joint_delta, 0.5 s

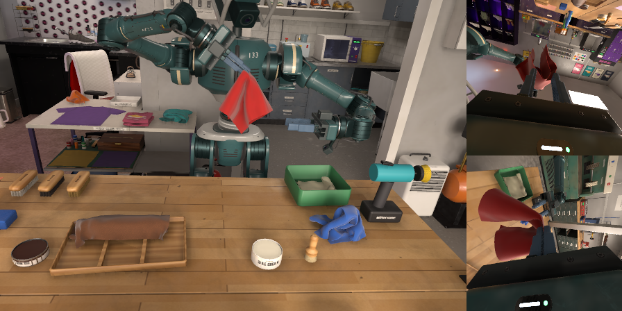R joints 115 36 -93 91 143 -56 50, 468 7 444, 1 81 -58, 0 58 81, 2. L joints 49 55 -50 91 157 -63 -85, 478 150 300, 0 -100 1, 100 0 0, 31. Torso joints 497. Base. Camera 1352 -60 604, -90 5 -43, 3 100 6

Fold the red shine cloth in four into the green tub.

R534489536434519421515498 L369383625494507508459493 B500500500
